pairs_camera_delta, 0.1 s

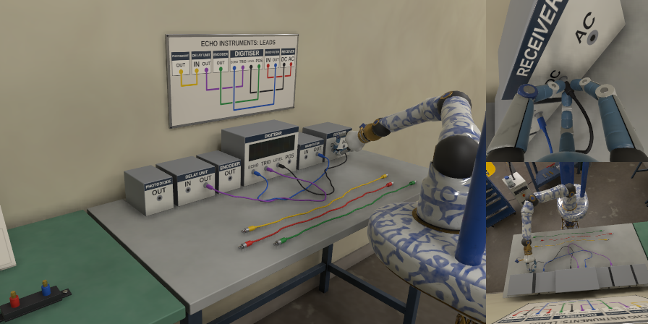R 409 -53 1775, -51 32 80, 40 91 -11, 10, tips 0 -12 145, 13 8 146, -11 6 145. Base. Camera 1435, 2 -95 -33

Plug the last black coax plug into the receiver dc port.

position x=+8 y=-2 z=-9 rotation rx=-0.1 ry=+0.1 rz=-0.1 grip=+2 thumb thumb_x=+0 thumb_y=+0 thumb_z=+0 index index_x=+1 index_y=+1 index_z=+0 middle middle_x=-1 middle_y=+1 middle_z=+0 | base forward=+0 left=+0 turn_left=+0.0
